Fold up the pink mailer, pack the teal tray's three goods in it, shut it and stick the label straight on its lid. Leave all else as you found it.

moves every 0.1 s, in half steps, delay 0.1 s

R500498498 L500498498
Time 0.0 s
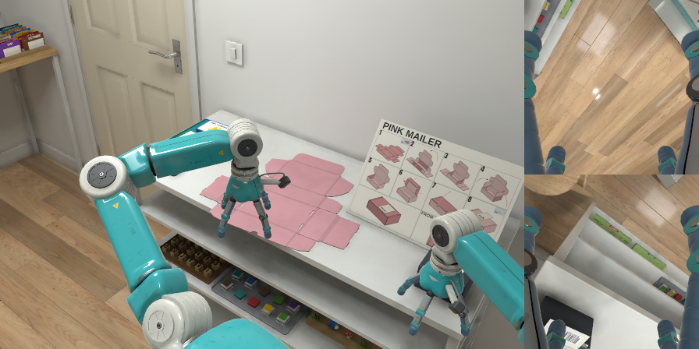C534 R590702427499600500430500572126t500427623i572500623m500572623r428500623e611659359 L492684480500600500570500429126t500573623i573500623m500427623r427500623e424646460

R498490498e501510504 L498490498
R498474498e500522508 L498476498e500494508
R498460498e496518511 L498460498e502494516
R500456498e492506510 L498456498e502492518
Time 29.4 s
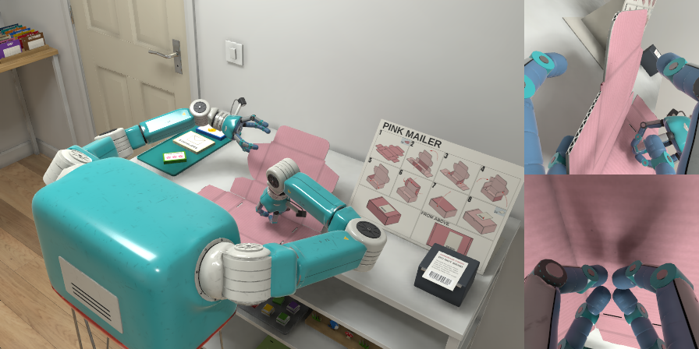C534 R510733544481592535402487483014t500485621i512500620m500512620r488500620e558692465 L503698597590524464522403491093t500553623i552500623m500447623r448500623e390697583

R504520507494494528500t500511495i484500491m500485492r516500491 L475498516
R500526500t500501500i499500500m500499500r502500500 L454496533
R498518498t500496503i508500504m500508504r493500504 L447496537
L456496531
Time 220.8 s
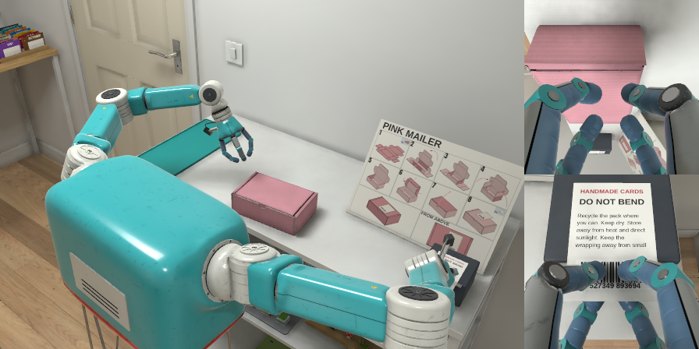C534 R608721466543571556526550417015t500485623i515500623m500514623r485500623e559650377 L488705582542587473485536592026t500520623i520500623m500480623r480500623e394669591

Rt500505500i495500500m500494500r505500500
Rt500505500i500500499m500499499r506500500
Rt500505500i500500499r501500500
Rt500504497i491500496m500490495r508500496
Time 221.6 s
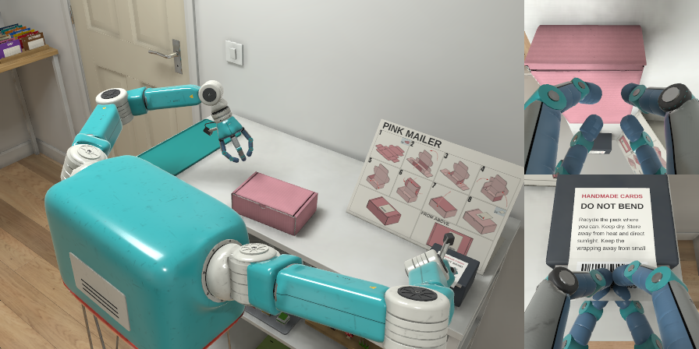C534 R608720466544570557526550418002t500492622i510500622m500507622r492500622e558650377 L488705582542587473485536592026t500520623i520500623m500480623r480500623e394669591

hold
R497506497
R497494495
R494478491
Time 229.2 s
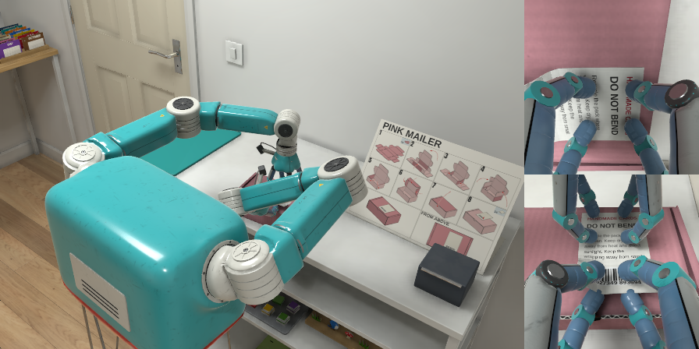C534 R510718541547550573541561432024t500483623i516500623m500521625r482500624e547660483 L521719561500600501477499597039t500524623i527500624m500471624r475500623e448665568

R474494457m500497498r503500498e469466515 Lt500506502m500499500r495500502
R473490455e470462513 Lt500507502m500501500r494500502
R480490468m500497499r501500499e474472510 Lt500508502i501500501m500502500
R493496487e487488505 L497522505r493500502
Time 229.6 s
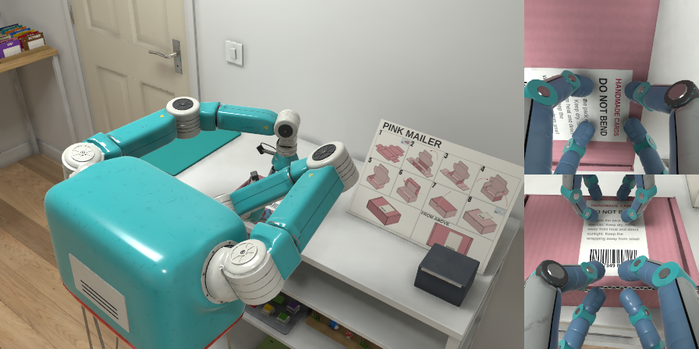C534 R504716532547550573541561432022t500483623i516500623m500519623r484500623e542653486 L521719560500600501477500597040t500523622i528500623m500470624r476500623e449665568

Rm500498500 Lt500509502i500500501m500503500
Lm500504500r492500502
R500498502500500500500 Lt500509502
R514488489493500506500t500498500i502500500m500501500r498500500 L497510505t500508502m500504499r492500502
R537472465481502515500 L497486505i499500500r491500502
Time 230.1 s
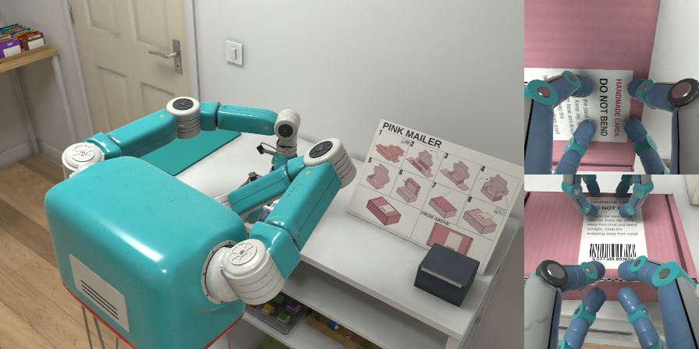C534 R504716531548550572541560432019t500483623i516500623m500517623r484500622e540651487 L521719560500600500477500597042t500526623i528500623m500471624r475500623e449665568

R559458445470504519500t500497500i503500500m500503500r497500501 L490474490
R570452437460506523500m500503500e582436381 L477476460498502498500t500499500m500500501r499500500
R579452433461504525500t500497500i504500500m500504500r496500500 L467486444500504498500t500494499m500499500r504500499
R590460436468500524500r497500500 L463494439500504500500r506500499
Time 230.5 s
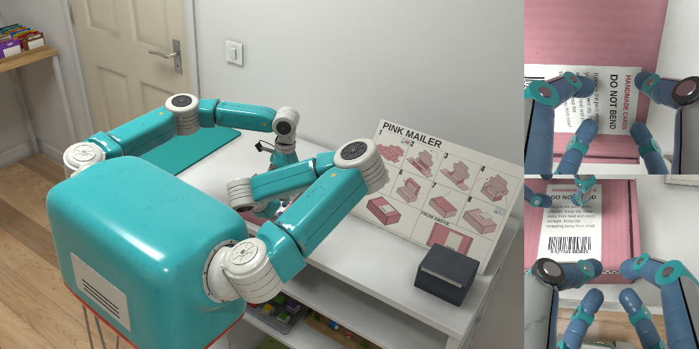C534 R516709520541570558531549419025t500480623i519500623m500519623r481500623e555641468 L518716557500600500478500597045t500533625i527500624m500474623r468500624e447663569

R602470442474500520500t500497500i504500500m500504500r496500500 L472504449500504502500t500496499
R606472445475500518500 L482516467
R607472447475498518500t500496500i504500500m500504500r496500500e519500366 L488522482
R607474447473498518500e506502390 L494524491
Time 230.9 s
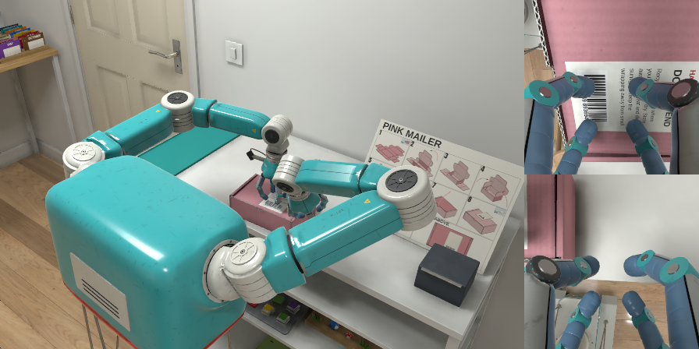C534 R537703507528587540524534409032t500477623i523500623m500523623r477500623e569637433 L513717547500600501480499598040t500527623i527500623m500474623r473500624e444662571

R598476451475500516500t500497500i503500500m500503500r497500500e501506422 L495504497
R579482459478500513500 L494470501498502500500
R550488474485500507500 L477448516500504498500
R520492489 L444446535505506497500
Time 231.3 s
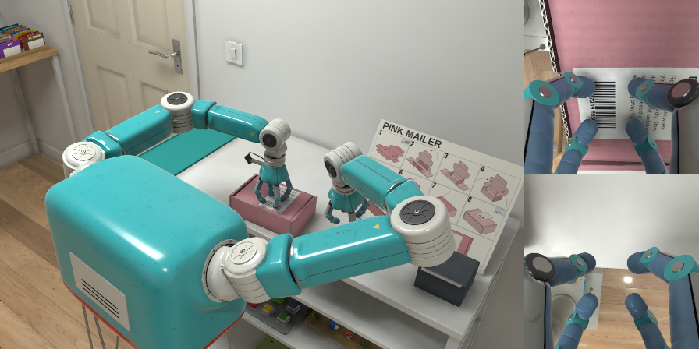C534 R558698496516596524521521404039t500474623i526500623m500526623r474500623e569638415 L512717546500600500481500598040t500527623i527500623m500474623r474500623e444662572

R502494498 L419458549509510496500
L408466556511512495500
R500498498500500500500 L403470559511512495500
L403470559511512495500
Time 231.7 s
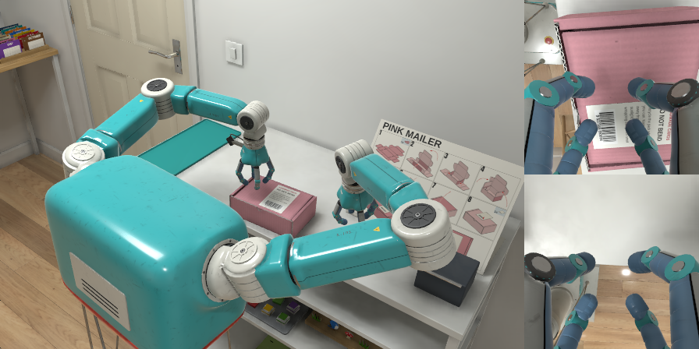C534 R560698495515597522521518404039t500473623i526500623m500526623r473500623e569638413 L496708556503600506487494599040t500527623i527500623m500474623r474500623e427656582

L403472561511512495500
L405472561511512495500
L405472559511512495500
L405472559511512495500
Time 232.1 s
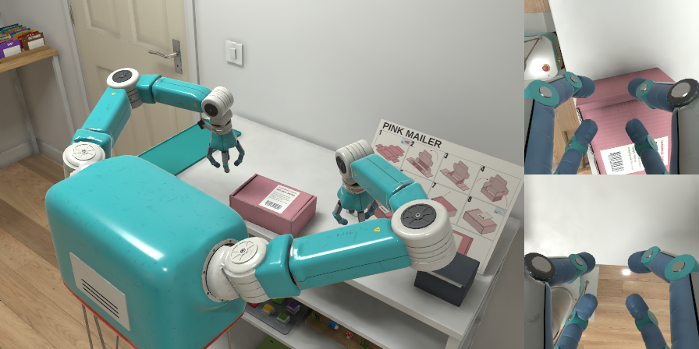C534 R560698495514597522521518404039t500473623i526500623m500526623r473500623e569638413 L475702570509599514496486599040t500527623i527500623m500474623r474500623e402652588

L414474554509512496500
L430478543507510496500
L455486527506506499500
L480492511
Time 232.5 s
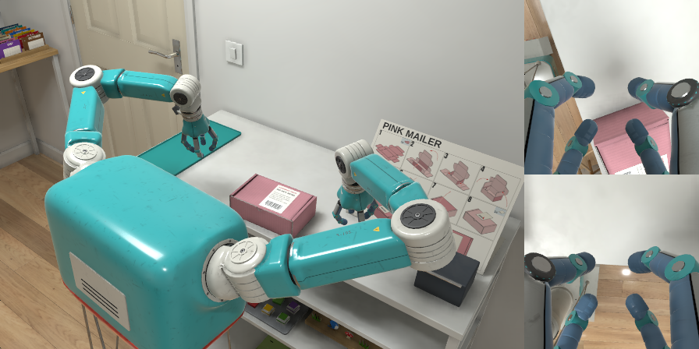C534 R560698495514597522521518404039t500473623i526500623m500526623r473500623e569638413 L456697582514597520504479598040t500527623i527500623m500474623r474500623e378650587

hold
hold
hold
hold
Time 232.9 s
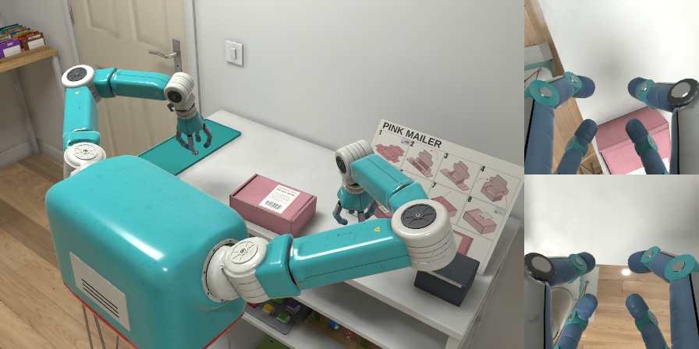C534 R560698495514597522521518404039t500473623i526500623m500526623r473500623e569638413 L454696584514597521505478597040t500527623i527500623m500474623r474500623e375650586

hold
hold
hold
hold
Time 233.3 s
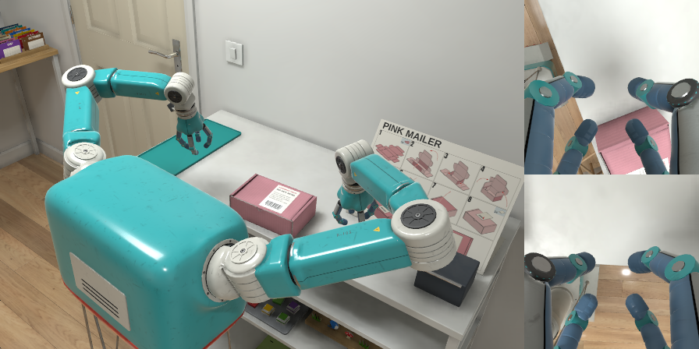C534 R560698495514597522521518404039t500473623i526500623m500526623r473500623e569638413 L454696584514597521505478597040t500527623i527500623m500474623r474500623e375650586

hold
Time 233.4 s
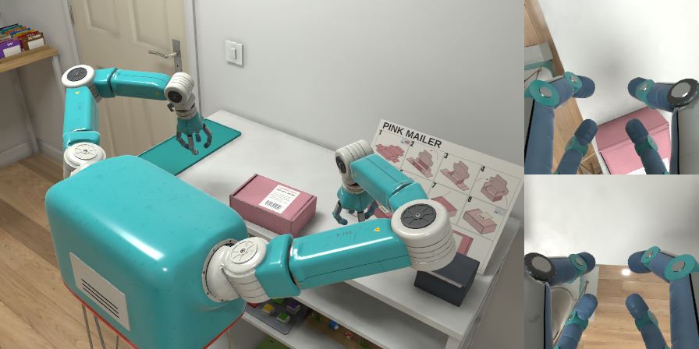C534 R560698495514597522521518404039t500473623i526500623m500526623r473500623e569638413 L454696584514597521505478597040t500527623i527500623m500474623r474500623e375650586

hold
hold
hold
hold
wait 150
done
